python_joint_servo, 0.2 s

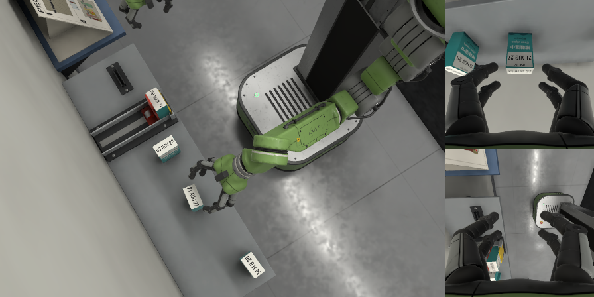R joints 15 -28 89 49 121 147 -74, 446 -296 166, -3 0 -100, -100 0 3, 69, tips 18 -43 147, 18 43 147, -18 43 147, -18 -43 147. L joints 3 -16 30 101 33 -89 -74, 565 191 129, 65 -9 -76, 14 99 0, 73, tips 18 45 147, 18 -44 146, -18 -44 146, -18 44 146. Torso joints 806. Base. Camera 603 334 1343, -11 -17 -98, -85 52 0
right.servo_j([0.261, -0.488, 1.559, 0.860, 2.108, 2.557, -1.294])
right.gripper.move(0.069)
right.move_thumb(0.018, -0.043, 0.147)
right.move_index(0.018, 0.043, 0.147)
right.move_middle(-0.018, 0.043, 0.147)
right.move_ring(-0.018, -0.043, 0.147)
left.servo_j([0.052, -0.276, 0.515, 1.762, 0.583, -1.547, -1.296])
left.gripper.move(0.073)
left.move_thumb(0.018, 0.045, 0.147)
left.move_index(0.018, -0.044, 0.146)
left.move_middle(-0.018, -0.044, 0.146)
left.move_ring(-0.018, 0.044, 0.146)
torso.move(0.806)
base.move(0.000, 0.000, 0.000)

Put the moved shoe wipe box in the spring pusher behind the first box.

right.gripper.move(0.070)
left.servo_j([0.046, -0.233, 0.477, 1.701, 0.552, -1.473, -1.326])
left.move_middle(-0.018, -0.045, 0.146)
left.move_ring(-0.018, 0.045, 0.146)
